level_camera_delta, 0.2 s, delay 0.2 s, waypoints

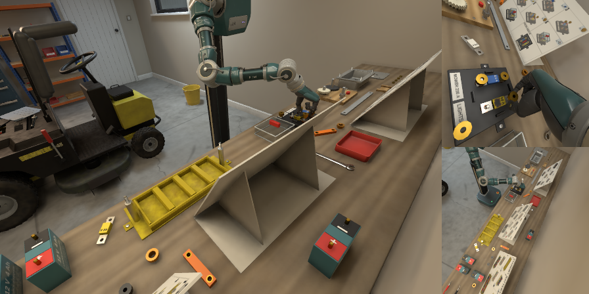R 341 429 810, 0 100 0, 100 0 -6, 9, tips 15 30 124, 15 65 125, 6 44 68, -10 40 61, -21 39 55. Base. Camera 488, -5 58 81, 100 8 0

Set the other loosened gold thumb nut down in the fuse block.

R490480530500500500491t501514496i502485496m500500496r500501496l500500498 B500500500
